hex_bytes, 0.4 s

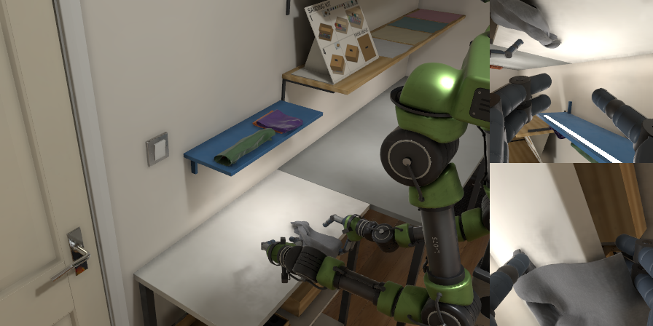R 327 1094 1374, -49 74 46, 38 66 -64, 84, tips 0 -51 146, 12 51 147, -12 50 147. L 125 940 1150, 7 44 90, -100 3 7, 40, tips 0 29 146, 12 -28 147, -12 -28 147. Camera 1093, 1 50 87, 100 -1 0

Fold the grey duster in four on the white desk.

7FD82E71D8008008007708008588008007B48008007AA800800800800800800800B05800800800800800800800800800
